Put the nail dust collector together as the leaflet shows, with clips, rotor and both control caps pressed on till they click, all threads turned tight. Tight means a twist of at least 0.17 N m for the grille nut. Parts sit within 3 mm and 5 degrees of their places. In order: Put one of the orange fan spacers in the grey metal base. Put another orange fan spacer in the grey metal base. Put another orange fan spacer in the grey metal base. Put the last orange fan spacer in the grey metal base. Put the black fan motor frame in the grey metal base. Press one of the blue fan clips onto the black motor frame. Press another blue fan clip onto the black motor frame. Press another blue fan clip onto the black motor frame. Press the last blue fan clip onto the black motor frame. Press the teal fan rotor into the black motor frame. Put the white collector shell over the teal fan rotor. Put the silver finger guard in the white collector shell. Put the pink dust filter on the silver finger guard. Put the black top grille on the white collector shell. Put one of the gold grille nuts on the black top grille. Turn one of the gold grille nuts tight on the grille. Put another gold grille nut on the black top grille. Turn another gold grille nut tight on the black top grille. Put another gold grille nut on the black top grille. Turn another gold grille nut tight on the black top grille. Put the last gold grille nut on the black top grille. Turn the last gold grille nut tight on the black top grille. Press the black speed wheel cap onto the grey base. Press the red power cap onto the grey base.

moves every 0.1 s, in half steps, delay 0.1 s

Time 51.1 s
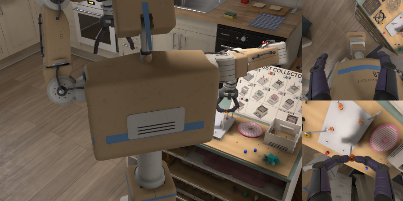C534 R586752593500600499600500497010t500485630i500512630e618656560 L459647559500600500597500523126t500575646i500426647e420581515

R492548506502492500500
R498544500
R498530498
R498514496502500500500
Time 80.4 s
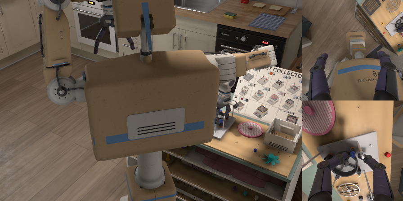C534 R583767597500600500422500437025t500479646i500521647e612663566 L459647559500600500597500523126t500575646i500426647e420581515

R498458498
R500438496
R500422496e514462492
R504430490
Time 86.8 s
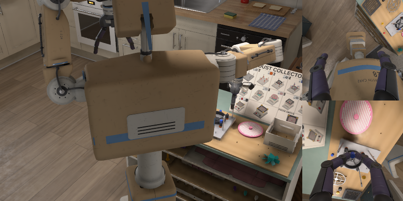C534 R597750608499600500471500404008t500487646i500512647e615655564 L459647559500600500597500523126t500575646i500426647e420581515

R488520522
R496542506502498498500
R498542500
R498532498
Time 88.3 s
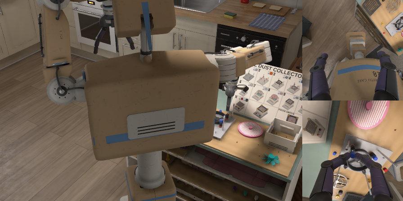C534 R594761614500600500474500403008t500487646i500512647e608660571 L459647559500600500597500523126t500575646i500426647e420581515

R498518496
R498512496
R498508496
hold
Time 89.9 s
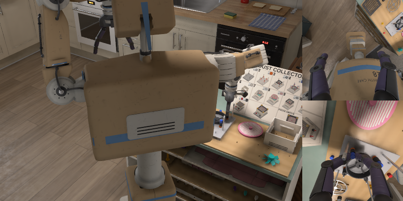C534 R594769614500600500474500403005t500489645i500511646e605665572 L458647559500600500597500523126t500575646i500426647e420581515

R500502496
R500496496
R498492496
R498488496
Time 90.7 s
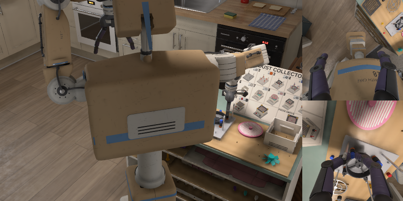C534 R594768614500600500474500403006t500488645i500511646e605664572 L459647559500600500597500523126t500575646i500426647e419581515

Rt500499500i500501500
Rt500497500i500503500
Rt500496499i500504499
Rt500493499i500508499
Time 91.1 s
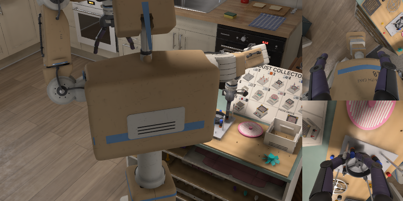C534 R594767614500600500474500403012t500485646i500514646e605664572 L459647559500600500597500523126t500575646i500426647e419581515

Rt500494500i500507500
hold
Rt500499501
hold
R498494496
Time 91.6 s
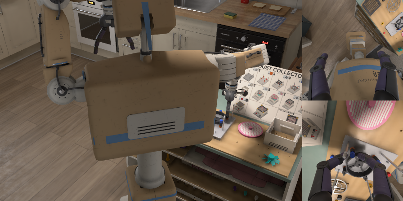C534 R594767614500600500474500403025t500478646i500521646e605664572 L459647559500600500597500523126t500575646i500426647e420581515

R498484496
R498470498
R500452498
R500436496
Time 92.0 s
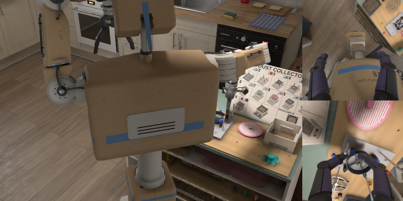C534 R594763614500600500474500403025t500479646i500521646e607662571 L459647559500600500597500523126t500575646i500426647e420581515

R498434498
R498442498
R498458496
R498474496
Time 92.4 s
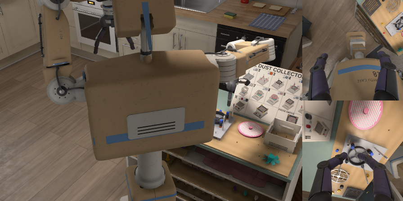C534 R594750614500600500474500403025t500479646i500521646e610656569 L459647559500600500597500523126t500575646i500426647e420581515

R498486498
hold
hold
hold
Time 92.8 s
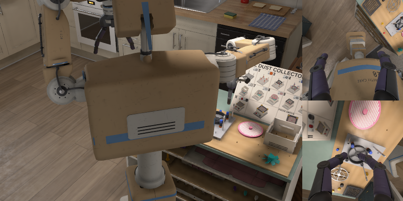C534 R594748614500600500474500403025t500479646i500521646e611655569 L459647559500600500597500523126t500575646i500426647e420581515

B502501500
B506504500
R498496498 B512509500
B518514500
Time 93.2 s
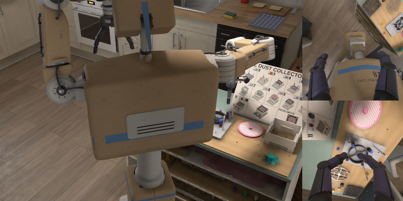C534 R593748615500600500474500403025t500479646i500521646e610655570 L458647560500600500597500523126t500575646i500426647e418581516

B524518500
B530522500
B535525500
B537527500
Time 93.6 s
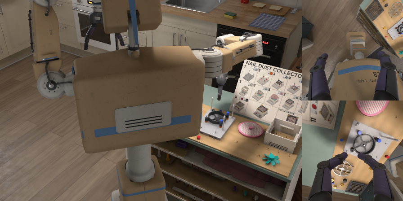C534 R582748625500600500474500403025t500479646i500521646e599655578 L446647570500600500597500523126t500575646i500426647e408581524

B541530500
B543531499
B543531499
B543531500
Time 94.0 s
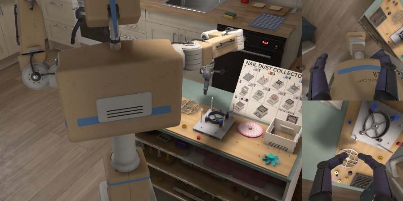C534 R565748639500600500474500403025t500479646i500521646e583655592 L429647585500600500597500523126t500575646i500426647e392581538

B541530500
B538528500
B535526500
B531523500
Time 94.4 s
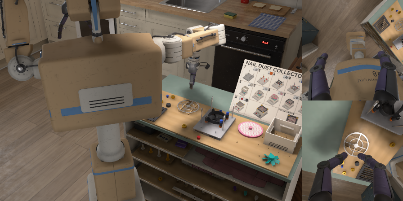C534 R549748653500600500474500403025t500479646i500521646e567655606 L413647599500600500597500523126t500575646i500426647e375581553

B526519500
B521515500
B514511500
B508506500
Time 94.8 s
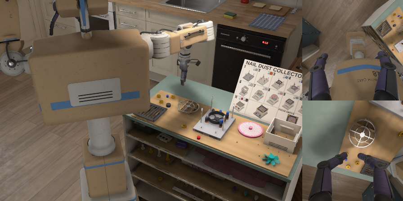C534 R538748662500600500474500403025t500479646i500521646e556655615 L402647608500600500597500523126t500575646i500426647e364581562

hold
hold
hold
hold
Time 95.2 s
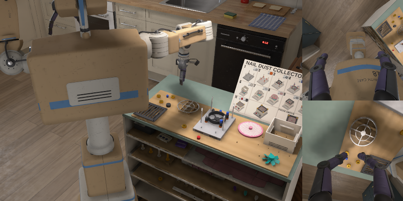C534 R538748662500600500474500403025t500479646i500521646e554655617 L402647608500600500597500523126t500575646i500426647e362581564

hold
hold
hold
hold
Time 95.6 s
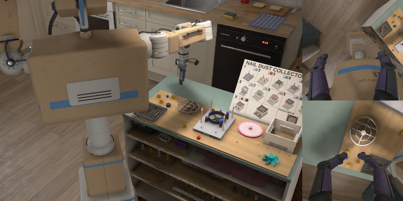C534 R537748663500600500474500403025t500479646i500521646e553655618 L401647608500600500597500523126t500575646i500426647e362581564

R504490494500496500500
R512486490500492500500
R532492478500480500500
R554500467500466500500
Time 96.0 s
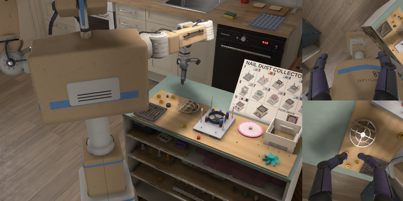C534 R540747661500600500479500402025t500479646i500521646e555654616 L401647608500600500597500523126t500575646i500426647e362581564

R577506457500456500500 L498498496
R591510451500448500500
R597510447502444500500
R595510447502444500500
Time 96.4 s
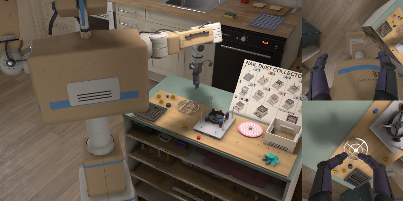C534 R558749652500600499514499401025t500479646i500521646e562653607 L402647608500600500597500523126t500575646i500426647e362581564

R593514449500444500500
R589524451500446500500
R579544455502452498500
R569562461502458498500
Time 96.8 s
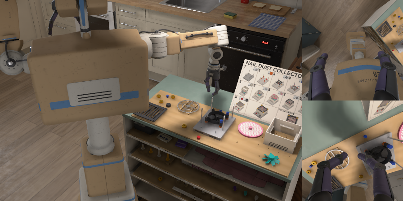C534 R578755641499600499553500415025t500479646i500521646e567653598 L401647608500600500597500523126t500575646i500426647e362581564

R554564469500468500500
R538554479502476500500
R522540486502484498500
R508526490502492498500
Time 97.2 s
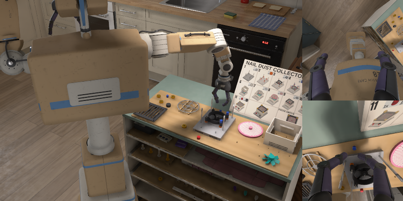C534 R590769635499600499570500429025t500479646i500521646e565660601 L401647609500600500597500523126t500575646i500426647e362581564

R500510494
R498500498
hold
hold
hold
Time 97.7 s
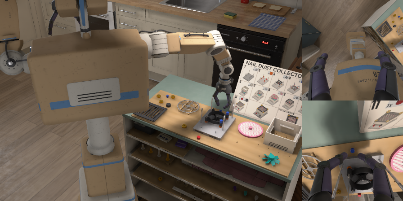C534 R590771635500600500572500431025t500479646i500521646e564663602 L401647608500600500597500523126t500575646i500426647e362581564

R498496496
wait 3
R496506496500496500500
R496520496500490500500
R496528496500490500500
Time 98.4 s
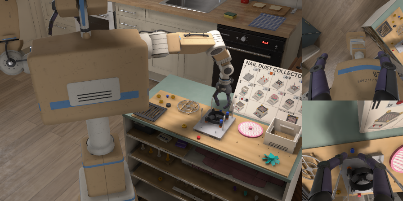C534 R590772635500600500573500431025t500479646i500521646e564663602 L401647608500600500597500523126t500575646i500426647e362581564

R496530496500492500500
R498522496
R498512496
hold
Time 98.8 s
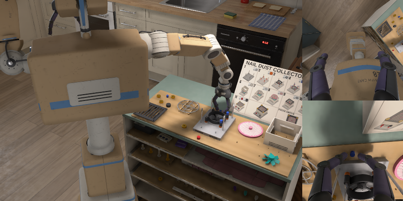C534 R590779635499600499577500436025t500479646i500521646e560669604 L401647608500600500597500523126t500575646i500426647e362581564

hold
hold
Rt500505500i500496501
hold
R498496496t500506500i500495500
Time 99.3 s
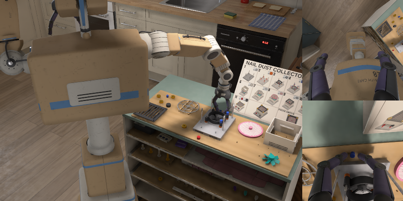C534 R590780635499600500577500436024t500480646i500520646e560670604 L401647608500600500597500523126t500575646i500426647e362581564

Rt500505500i500494500
Rt500505500i500494500
Rt500505500i500495500
Rt500502499i500497499
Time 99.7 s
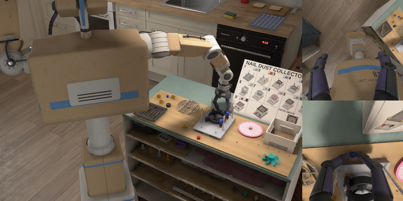C534 R590780635500600500577500436011t500486646i500514647e560670604 L401647608500600500597500523126t500575646i500426647e362581564

Rt500505497i500492496
Rt500506497i500491496
Ri500491497
Ri500491497
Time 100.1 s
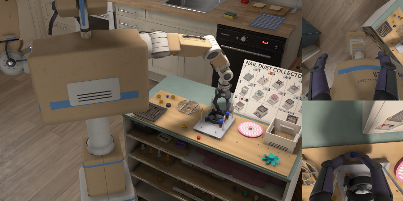C534 R590780635499600500577500436009t500488646i500513647e560670604 L401647608500600500597500523126t500575646i500426647e362581564

hold
hold
R498486498
R498472498
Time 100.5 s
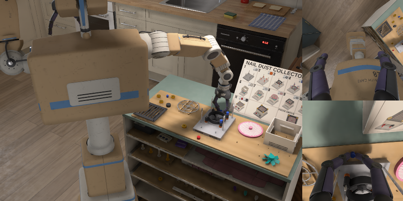C534 R590780635500600500577500436009t500488646i500513647e560670604 L401647608500600500597500523126t500575646i500426647e362581564

R498452496
R498434496
R498422496
R498414496
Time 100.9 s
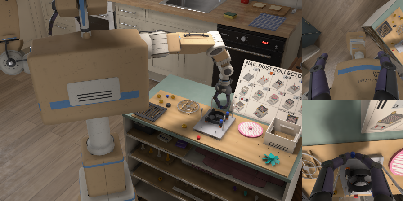C534 R590771635500600500577500436009t500488646i500513647e565662601 L401647608500600500597500523126t500575646i500426647e362581564

R496414496
R494422494
R484442482498504500500
R470464466498508500500
